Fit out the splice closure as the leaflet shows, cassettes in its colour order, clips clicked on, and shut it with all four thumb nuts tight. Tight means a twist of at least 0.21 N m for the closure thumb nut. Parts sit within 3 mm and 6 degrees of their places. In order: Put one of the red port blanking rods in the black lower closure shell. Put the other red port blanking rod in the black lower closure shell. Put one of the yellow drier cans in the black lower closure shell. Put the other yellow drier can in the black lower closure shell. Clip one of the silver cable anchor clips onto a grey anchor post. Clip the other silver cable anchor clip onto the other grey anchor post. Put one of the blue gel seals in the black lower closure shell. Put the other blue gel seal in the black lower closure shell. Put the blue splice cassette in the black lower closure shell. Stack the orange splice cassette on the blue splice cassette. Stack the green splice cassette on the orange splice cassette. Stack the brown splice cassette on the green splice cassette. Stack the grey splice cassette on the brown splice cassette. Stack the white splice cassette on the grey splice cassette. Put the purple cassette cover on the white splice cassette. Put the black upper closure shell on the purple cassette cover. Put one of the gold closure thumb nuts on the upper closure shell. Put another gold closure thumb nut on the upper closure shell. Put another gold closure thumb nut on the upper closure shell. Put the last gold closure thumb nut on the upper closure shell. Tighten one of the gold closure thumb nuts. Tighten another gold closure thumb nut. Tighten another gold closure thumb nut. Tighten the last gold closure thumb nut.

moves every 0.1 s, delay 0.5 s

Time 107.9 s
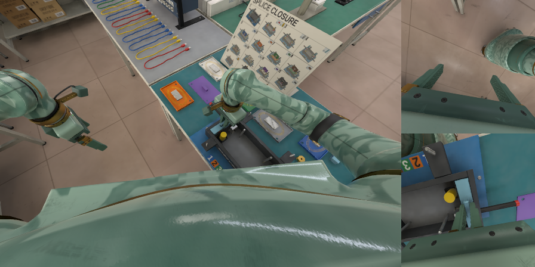C566 R523625313500600500442500581010e589587289 L408608293500600500571500430110e361547238

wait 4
R500498499
R500492499
R501485500
R501480500
R500477500500500500513
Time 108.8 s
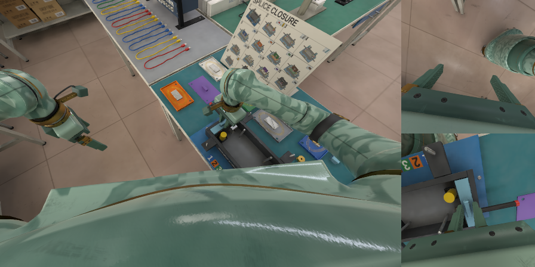C566 R523625313500600500442500581021e589587289 L408608293500600500571500430110e361547238

R499477499
R500481499
R501488499
hold
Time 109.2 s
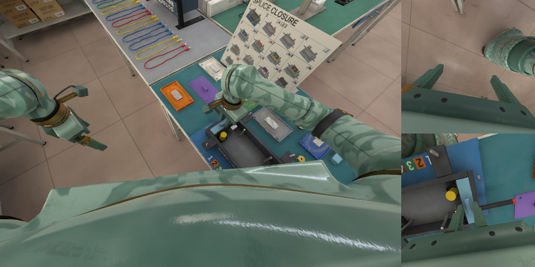C566 R523621313500600500442500581021e589585291 L408608293500600500571500430110e361547238

hold
hold
R499500500
hold
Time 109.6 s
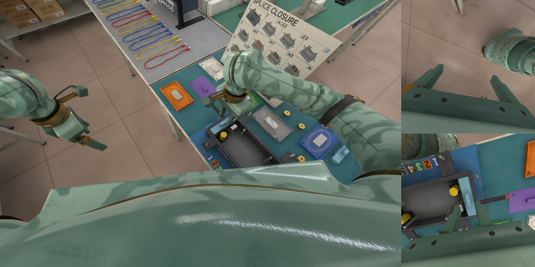C566 R523612313500600500442500581034e591577296 L408608293500600500571500430110e361547238

hold
hold
R500497500e503490503 L500497500
R500490500e508464510 L500490499e501492499
R500481499e510444513 L500481499e501485498
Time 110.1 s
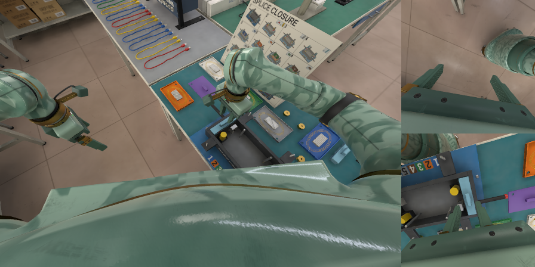C566 R523612313500600500442500581034e591576297 L408608293500600500571500430110e361547238

R501475499e508439511 L500476499e501481498
R500474499e505444508 L501475500e501481499
R500477500e503451505 L501478500e501482499
R500483501e501460502 L500484500e502484499
Re500472500 Le502490499
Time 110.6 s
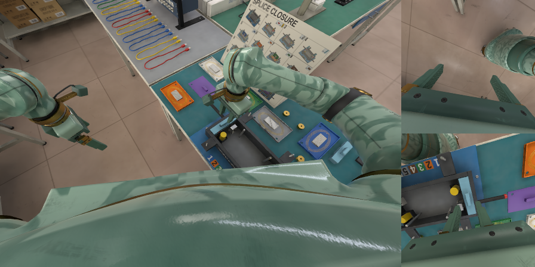C566 R523612313500600500442500581034e592571300 L408607294500600500571500430110e361547238

L500498500
hold
hold
hold
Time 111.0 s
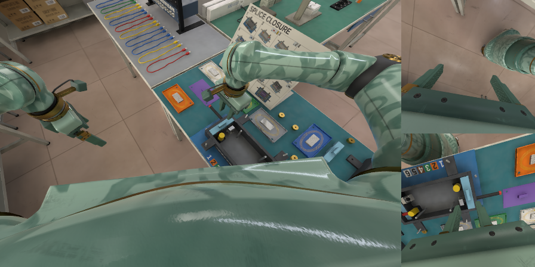C566 R522610316500600500442500581034e594556306 L408606297500600500571500430110e361548241

hold
B493498493
B481493480
B467488466
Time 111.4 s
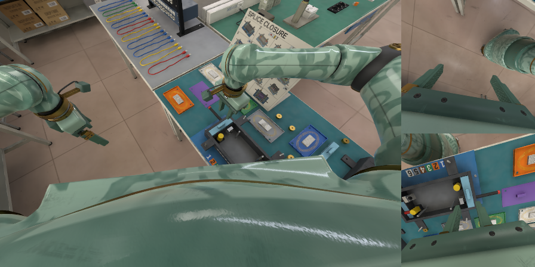C566 R522613317500600500442500582034e594553307 L407608298500600499571499430110e362550242

B457485455
B450484448
B448484447
B451484450
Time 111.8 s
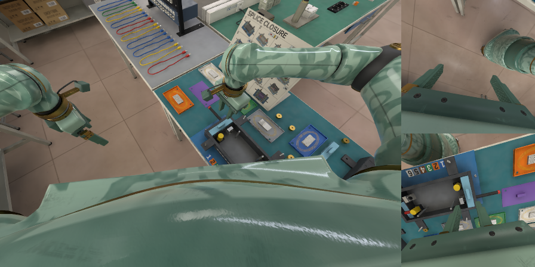C566 R523612317500600499442500582034e594553307 L407608297500600499571499430110e362549241

B460486458
B472490470
B485495485
hold
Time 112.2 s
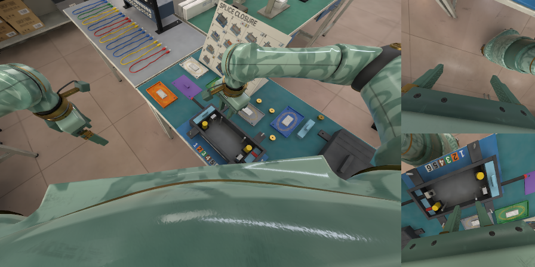C566 R522612317499600500442500582034e593553307 L407608298500600500571500430110e361549242

hold
hold
hold
hold
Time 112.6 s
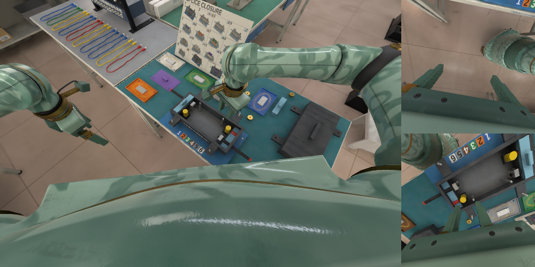C566 R522612318499600500442499582034e593553308 L407608298500600500571500430110e361549243

hold
hold
hold
hold
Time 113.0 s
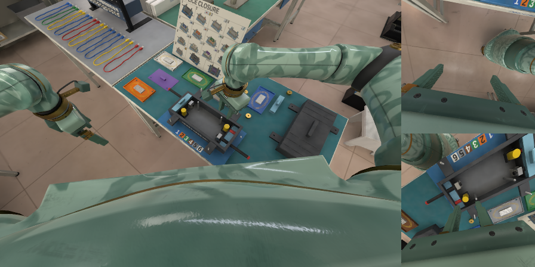C566 R522612317500600500442500582034e594553307 L407608298500600500571500430110e362549242

R508501504
R517503509500499500500
R526504512500498500500
R531505515500497500500
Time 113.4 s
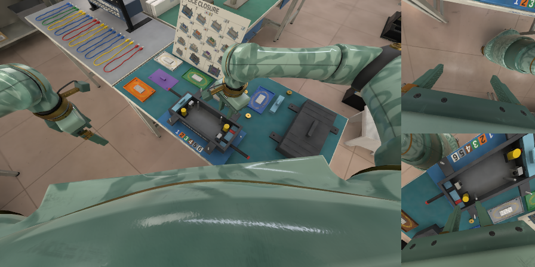C566 R522612317500600500442500582034e594553307 L407608298500600500571500430110e362549242

R537505519500497500500
R542507521500497500500
R545507522501496500500
R546508523501495499500
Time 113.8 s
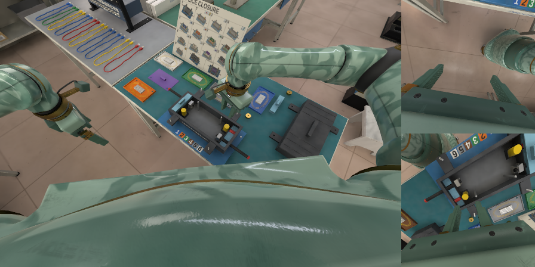C566 R526613319500600500442500581034e597553306 L407608298500600500571500430110e362549242

R547507524501495499500
R547507524500495500500
R547507524500495500500
R547508523501495500500
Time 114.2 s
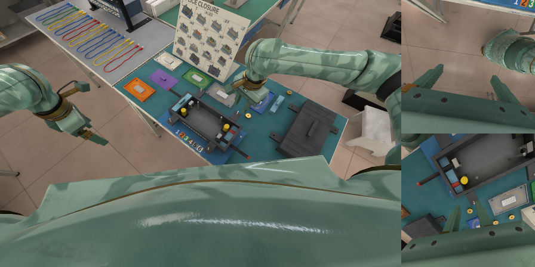C566 R541615327499600499438500579034e607553298 L407608298500600500571500430110e362549242

R547508523501495499500
R546507523501495499500
R544507523501495500500
R541507521501496500500
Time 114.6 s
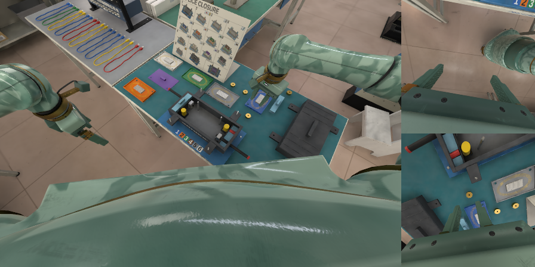C566 R561619337499600499432500574034e615553290 L407608298500600500571500430110e362549242

R537509518500497500500
R531512516500497499500
R523515513501497499500
R515518509
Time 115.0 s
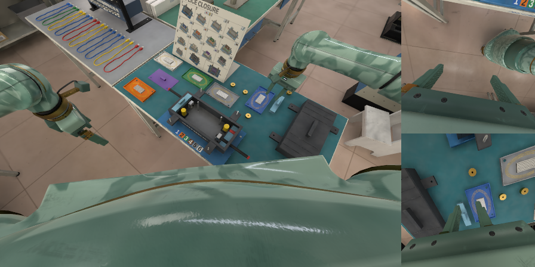C566 R581622346500600499427500568034e618553287 L407608298500600500571500430110e362549242

R509518505
R504516502
R500509501
R499503500
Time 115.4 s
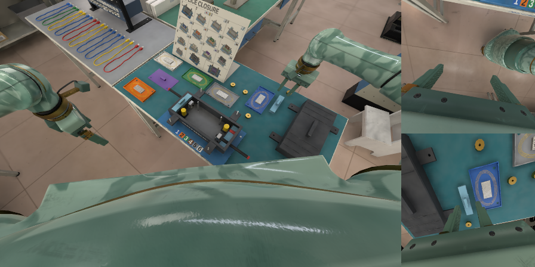C566 R597627354499600499424500565034e617555287 L407608298500600500571500430110e362549242

hold
hold
hold
R501505500
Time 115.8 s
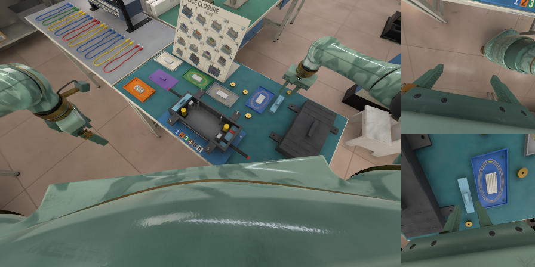C566 R602634357500600500423500563034e615558289 L407608298500600500571500430110e362549242

R502511500
R503517500500499500500
R503521500
R502523500
R501522500
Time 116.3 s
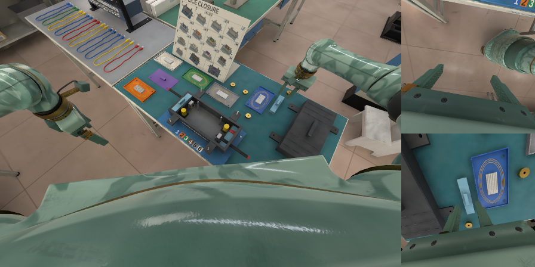C566 R602635357500600500423500563034e614559289 L407608298500600500571500430110e362549242

R501518499
R500512500
R500507500
R500504500
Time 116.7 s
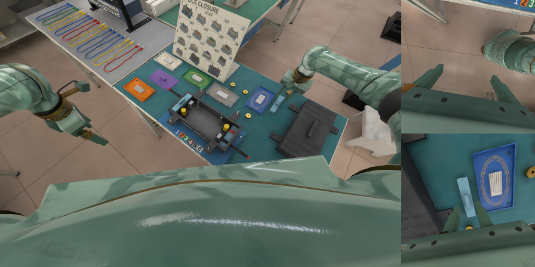C566 R603642357500600500422500563034e612562290 L407608298500600500571500430110e362549242

hold
hold
R500499500500500500465
hold
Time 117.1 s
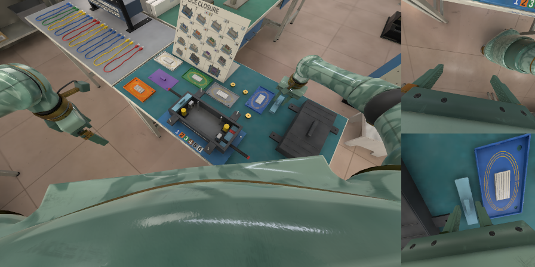C566 R604649357500600500422500563034e609566291 L407608298500600500571500430110e362549242

hold
hold
hold
hold
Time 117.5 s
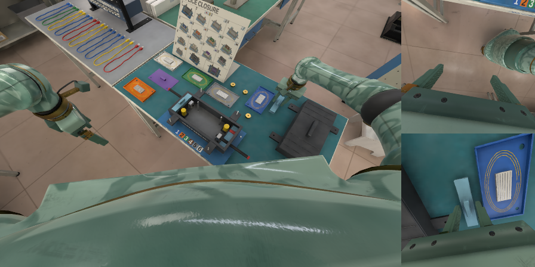C566 R604651357500600500422500563034e608566291 L407608298500600500571500430110e362549242

R500490499
R500479499
R500470500
R500463499e513480496
R498456498e515477495
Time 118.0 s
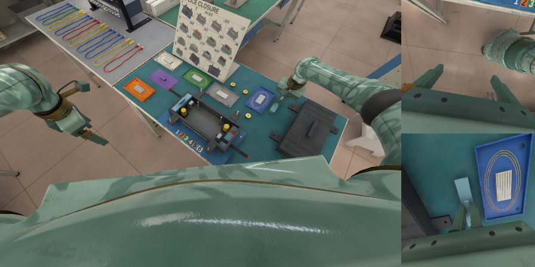C566 R604650357500600500422500563011e608566291 L407608298500600500571500430110e362549242

R495453495e515477493
R483459487
R470468479
R461483472
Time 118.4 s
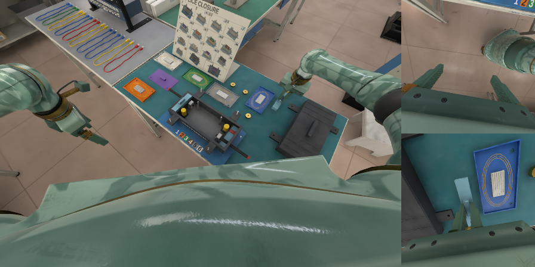C566 R604641357500600500422500562011e612563290 L407608298500600500571500430110e362549242

R456494469
R454500467
R454501467
R454501468
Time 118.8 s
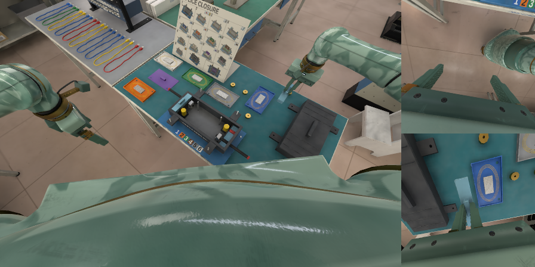C566 R599623354500600501422500563011e618554286 L407608298500600500571500430110e362549242

R454500467499501501500
R454500467
R454501468
R454500468
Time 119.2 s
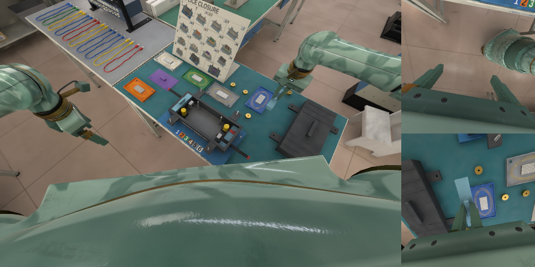C566 R580620341500600501422500563011e621552283 L407608298500600500571500430110e362549242

R454500468
R456500469
R459502471
R465507475
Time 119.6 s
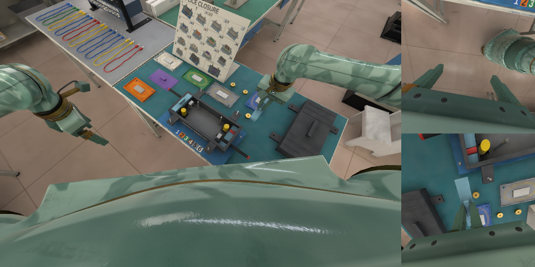C566 R561621328500600500423500563011e619553285 L407608298500600500571500430110e362549242

R471513479
R479518485500500500500
R487522491
R494521496
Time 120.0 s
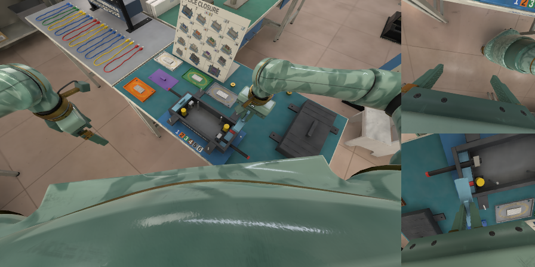C566 R542621315500600500423500563011e612557292 L407608298500600500571500430110e362549242

R498517498
R499509499
hold
hold
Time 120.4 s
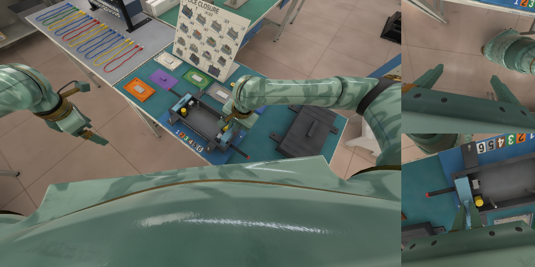C566 R531627307500600500423500563011e602563298 L407608298500600500571500430110e362549242

hold
hold
R502500500
R504501500
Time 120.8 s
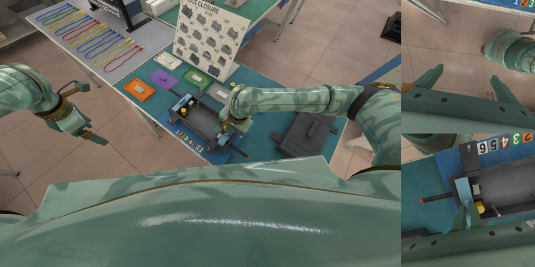C566 R529633307500600500423500563011e600568297 L407608298500600500571500430110e362549242

R505502500
R504502500
R502503500
R501505500
R501505500
R500505500
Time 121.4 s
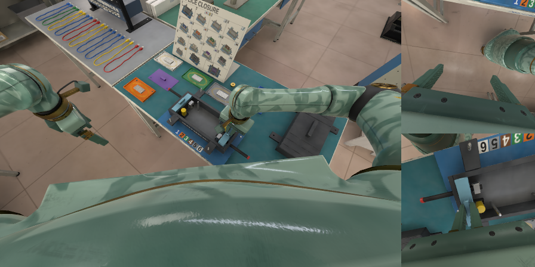C566 R531634307500600500423500563011e601568297 L407608298500600500571500430110e362549242

R500505499
R501505499
R501505499
R501505499
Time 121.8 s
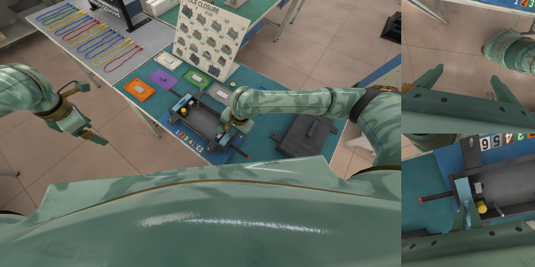C566 R531635307500600500423500563011e602569296 L407608298500600500571500430110e362549242

R500505500
R500504500
R500499500
hold
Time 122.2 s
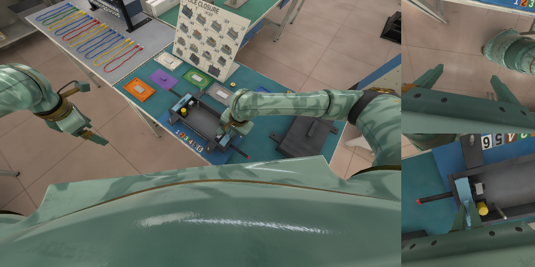C566 R532638307500600500423500563011e602570295 L407608298500600500571500430110e362549242

hold
R500500499
hold
hold
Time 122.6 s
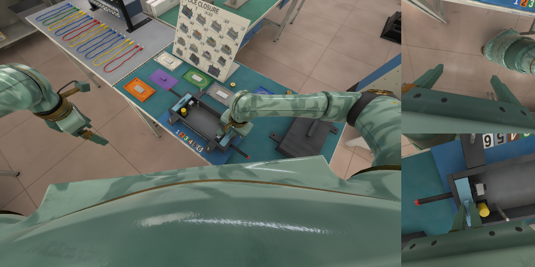C566 R532639307500600500423500563011e601571295 L407608298500600500571500430110e362549242

R500500500500500500511
hold
hold
hold
R500499499
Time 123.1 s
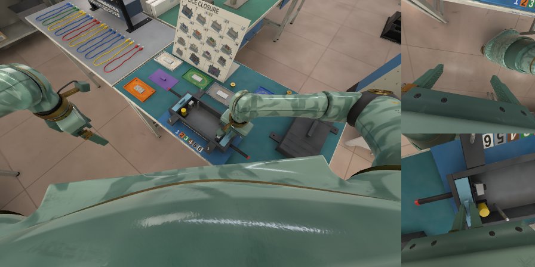C566 R532639307500600500423500563011e602571294 L407608298500600500571500430110e362549242

R500493500
R501484501
R505476505
R510472511
R518476521
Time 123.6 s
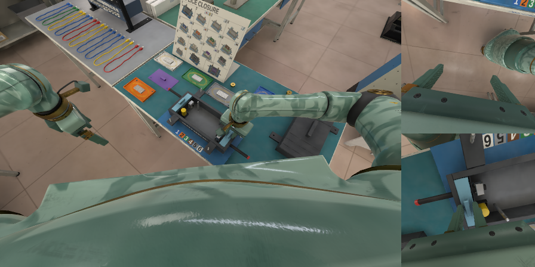C566 R532639307500600500423500563022e602571294 L407608298500600500571500430110e362549242

R526484531500499500532
R532492538
R535497541
R536499541
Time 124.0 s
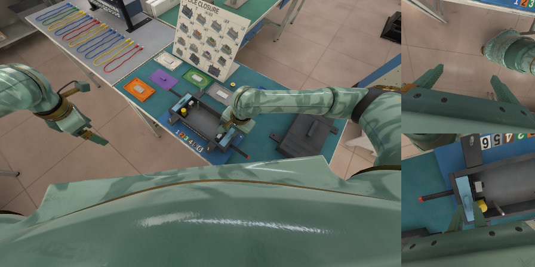C566 R532635307500600500423500563022e603567295 L407608298500600500571500430110e362549242

R536500542
R535499542
R535499542
R535499541
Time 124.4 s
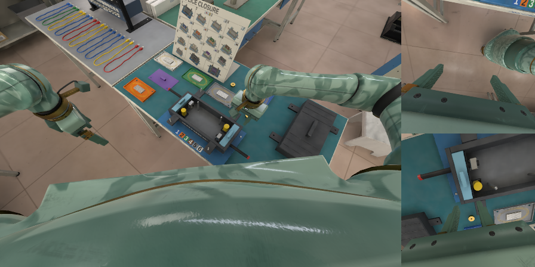C566 R543626320500600500422500563053e609560294 L407608298500600500571500430110e362549242

R535500542
R534502541
R533504539
R527511532500500499500
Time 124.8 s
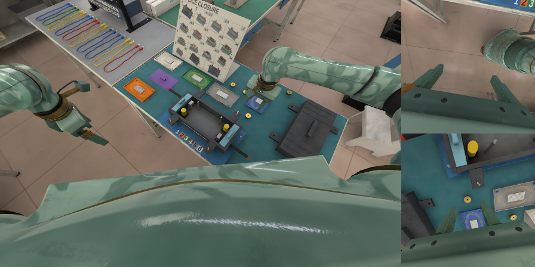C566 R558626337500600500422500563054e612558292 L407608298500600500571500430110e362549242

R519521524
R512528515
R506529507
R501526502
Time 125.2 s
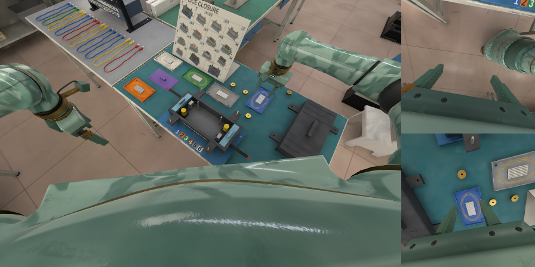C566 R573626355499600500422500563054e610557294 L407608298500600500571500430110e362549242

R500522500
R499514500501500500500
hold
hold
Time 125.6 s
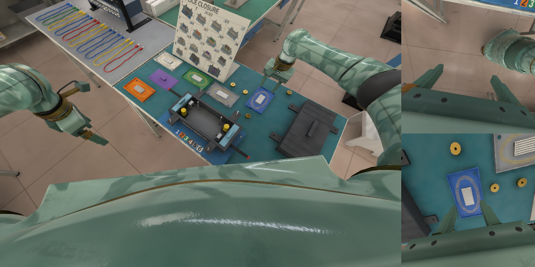C566 R583634366500600499422501563054e602561299 L407608298500600500571500430110e362549242

hold
hold
R500507499
R500514499
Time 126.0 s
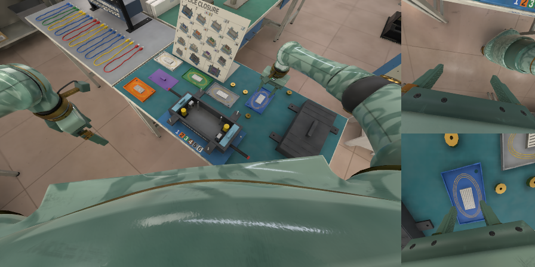C566 R583643366500600499422500563054e599565300 L407608298500600500571500430110e362549242

R500519499
R500520499
R500519499
R501514500
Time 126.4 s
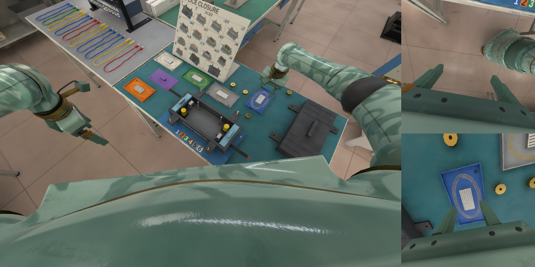C566 R583644366500600500422500563054e599565300 L407608298500600500571500430110e362549242

R500509500
R500505500
hold
hold
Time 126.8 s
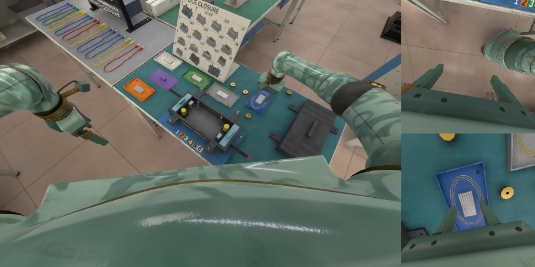C566 R583652366500600499422500563054e595569300 L407608298500600500571500430110e362549242

hold
R500500500500500500460
R500500500500500500460
R500500500501500500460
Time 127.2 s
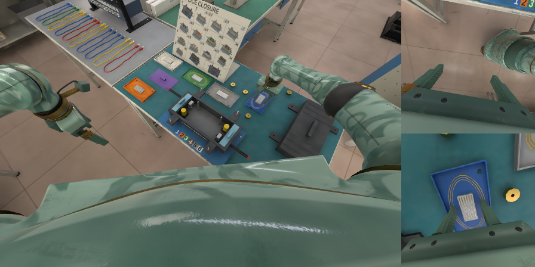C566 R583655366500600500422500563054e592571301 L407608298500600500571500430110e362549242

R500500500501500500490
R500501500500500500490
R500501500500500500490
hold
hold
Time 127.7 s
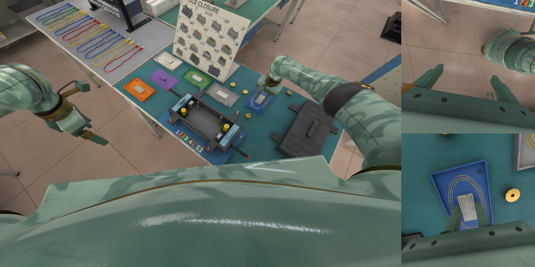C566 R583655366500600500422500563031e592571301 L407608298500600500571500430110e362549242

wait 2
R500490499
R500479499
R501468500
R500461500
R497453499500503500500e520476498
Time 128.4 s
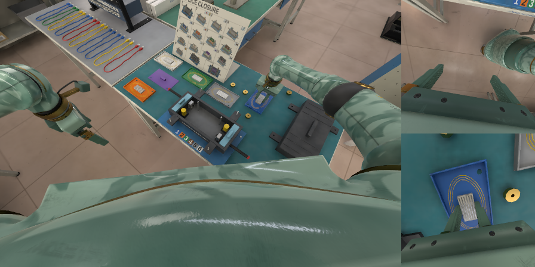C566 R583655366500600500422500563031e592571301 L407608298500600500571500430110e362549242

R493450495500507500500
R480457488499514501500
R464469482499520501500
R454483478499525500500
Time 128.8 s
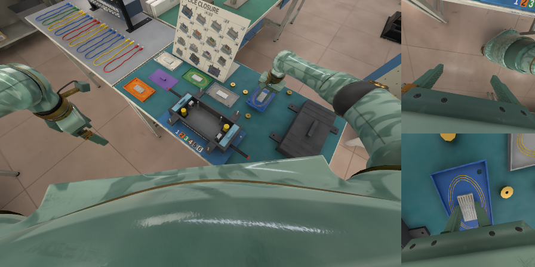C566 R583648366500600500422500563031e597568299 L407608298500600500571500430110e362549242

R450493476499528501500
R448499475499530501500
R448500475499532501500
R447500475499533501500
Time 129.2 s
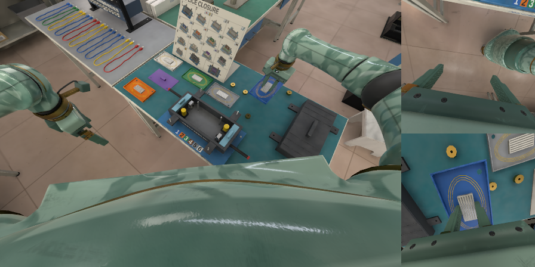C566 R579629364500600501430499571031e605559298 L407608298500600500571500430110e362549242

R448500475499533501500
R448499475499533501500
R449499475499532501500
R451499476499530501500
